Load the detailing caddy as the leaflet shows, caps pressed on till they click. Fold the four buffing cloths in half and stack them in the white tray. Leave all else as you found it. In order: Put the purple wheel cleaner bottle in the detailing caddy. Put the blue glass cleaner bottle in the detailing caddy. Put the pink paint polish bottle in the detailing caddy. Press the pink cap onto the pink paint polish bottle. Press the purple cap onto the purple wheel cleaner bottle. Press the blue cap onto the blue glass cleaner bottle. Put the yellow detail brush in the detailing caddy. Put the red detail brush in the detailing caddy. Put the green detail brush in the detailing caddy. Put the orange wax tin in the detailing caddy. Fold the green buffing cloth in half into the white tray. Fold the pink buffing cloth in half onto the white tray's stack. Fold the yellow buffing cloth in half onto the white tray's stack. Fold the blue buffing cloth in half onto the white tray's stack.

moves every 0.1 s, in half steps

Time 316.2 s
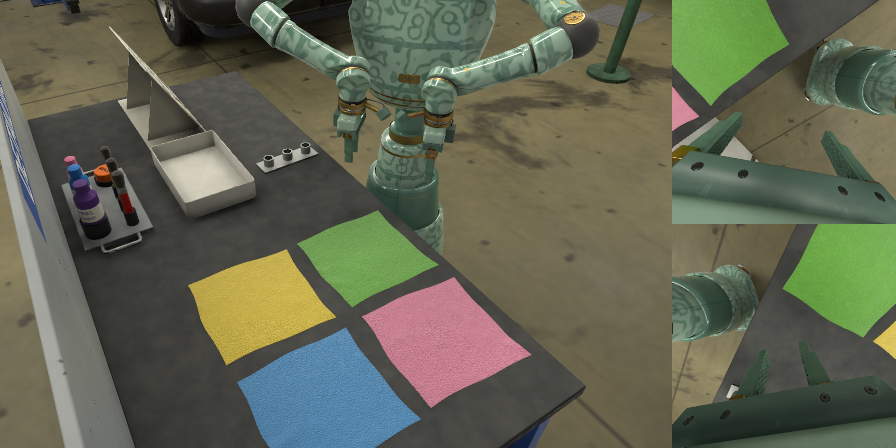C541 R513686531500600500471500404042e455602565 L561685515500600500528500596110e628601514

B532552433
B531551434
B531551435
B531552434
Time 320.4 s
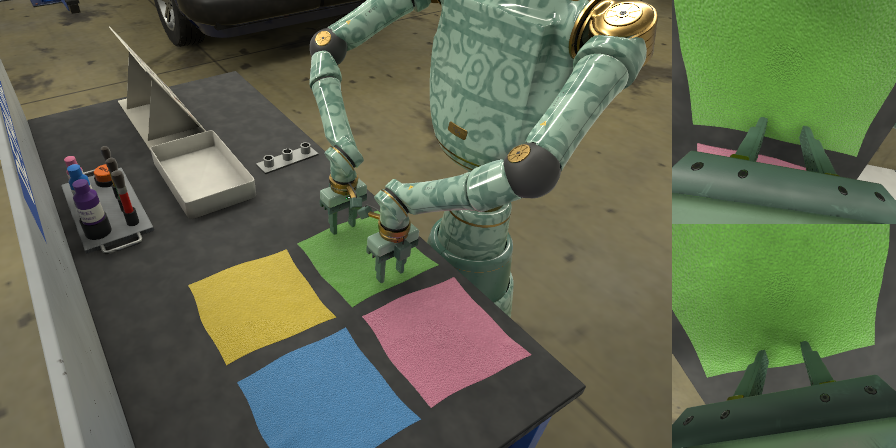C541 R508721501500600500416500446046e498624560 L534720458500600500584500554046e584624427

L500498500
L498498499
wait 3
L502500501
R500502500 L502502501
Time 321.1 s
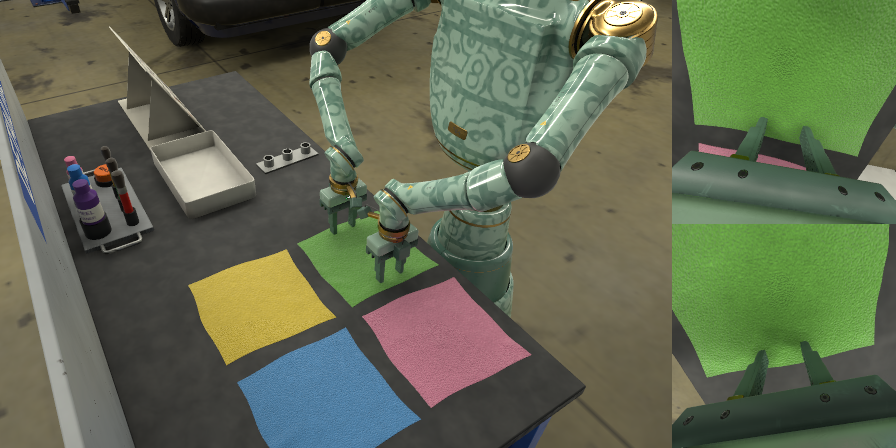C541 R508721501500600500416500446046e498624560 L533720458500600500584500554046e584624427

R500504500 L502504501
R502504501 L500506500
R503504500 L500506500
R502504501 L500504500
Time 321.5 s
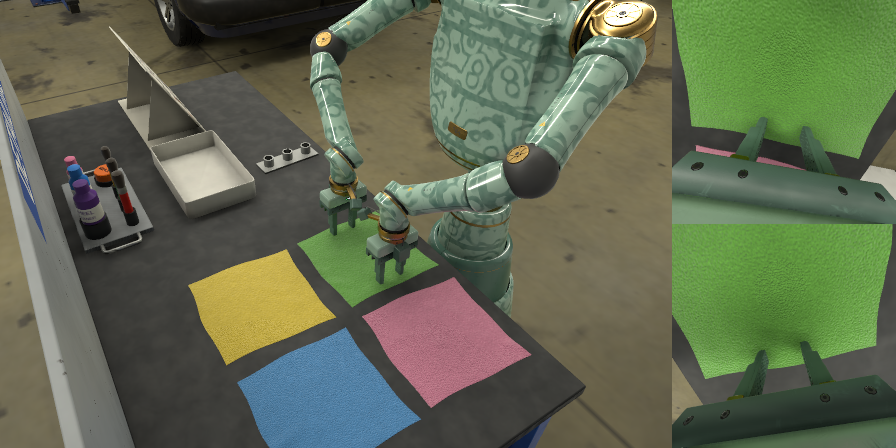C541 R508722501500600500416500446046e498625560 L533722458500600500584500554046e584625428

R500504500 L500504500
R500506500 L500504500
L500504500
R502504501 L500504500
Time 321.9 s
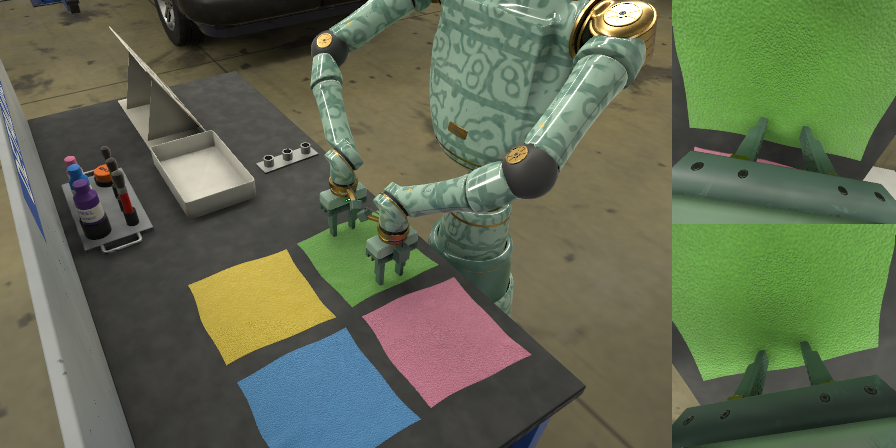C541 R508723501500600500416500445046e499626560 L533723458500600499584500554046e584625428

L500506500
hold
hold
L500504500
R502506501
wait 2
R502504501500500500492 L500504500503500500492
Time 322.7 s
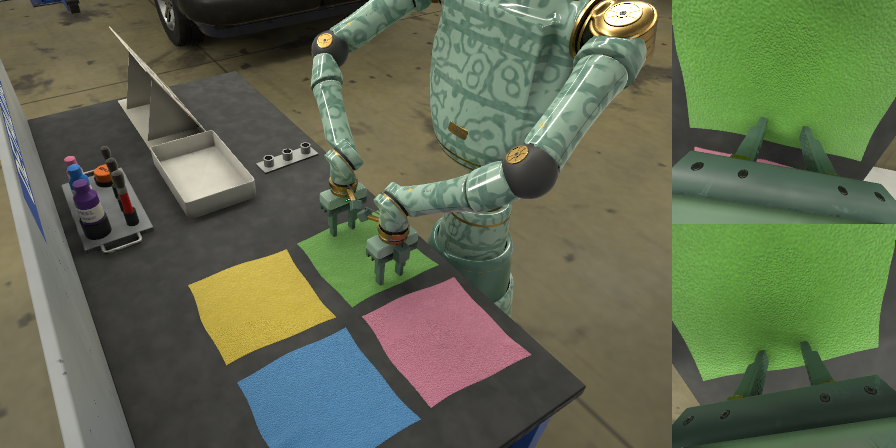C541 R508723501500600500416500445046e499626559 L533723458500600499584501554046e584625428

hold
L502504501500500500500
hold
R500504500499500502494 L503504502501500498494
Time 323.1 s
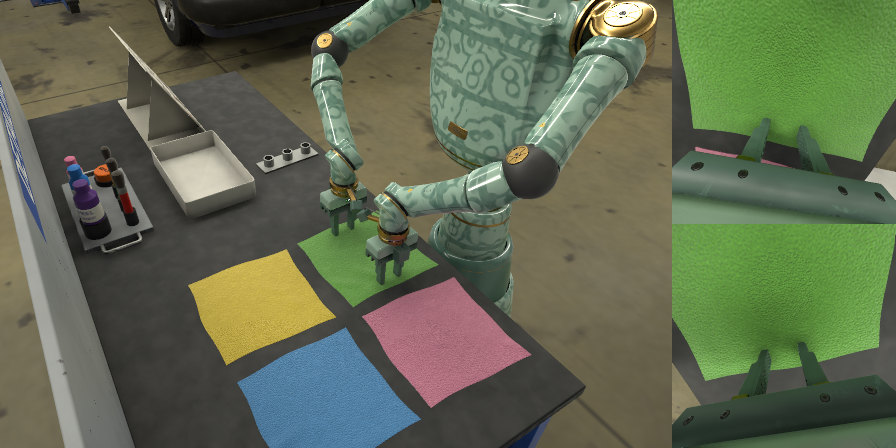C541 R508723501500600500416500445038e499626559 L533723458499600499584501554038e584625428

hold
hold
hold
R498504499498500499494 L502506501501500498494
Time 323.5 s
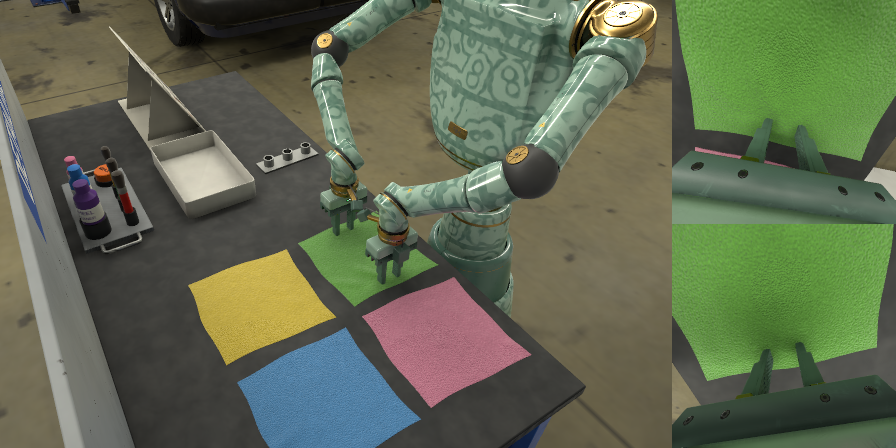C541 R508723501500600500416500445033e499626559 L533723458500600500584501554033e584625428

hold
hold
hold
R498504499499500502493 L504504501500500500493
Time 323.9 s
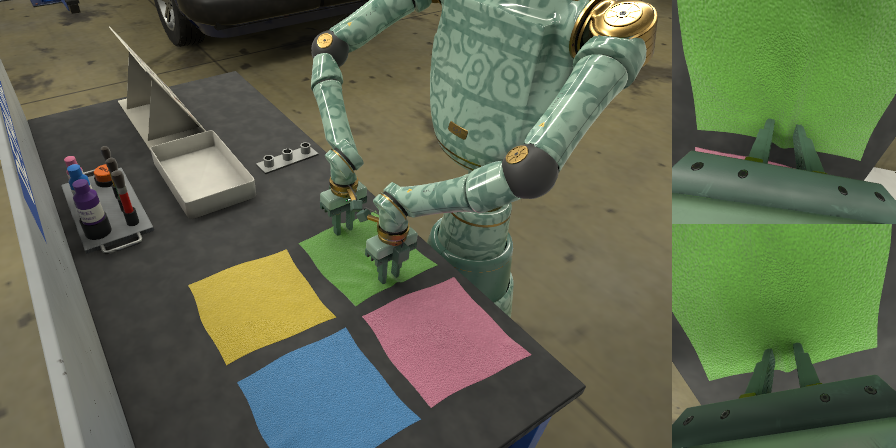C541 R508723501500600500416500445021e499626560 L533723458500600499584501555021e584625428

hold
hold
L502506501
R499504502500500500495 L502506501501500498495
